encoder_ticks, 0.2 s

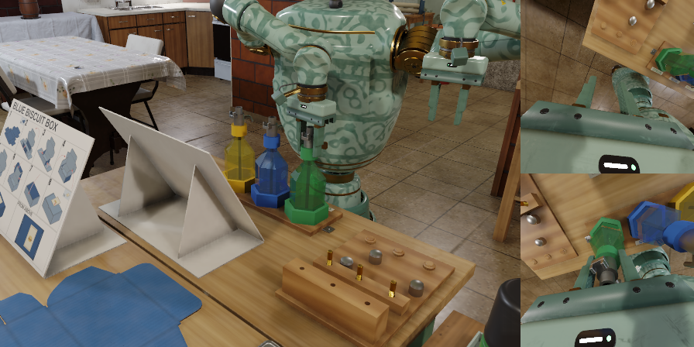R joints 125 -9 -113 84 142 -80 123, 433 101 192, 0 1 -100, -31 -95 0, 40. L joints 154 77 -122 119 154 -127 86, 390 379 307, 1 0 -100, 0 -100 0, 39. Torso joints 261. Base. Camera 1355 536 590, -77 -48 -42, -53 85 1
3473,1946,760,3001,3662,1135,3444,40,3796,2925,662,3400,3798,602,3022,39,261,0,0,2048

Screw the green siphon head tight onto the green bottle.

3506,1926,713,3001,3707,1185,3694,31,3792,2925,662,3400,3794,606,3019,39,262,0,0,2048
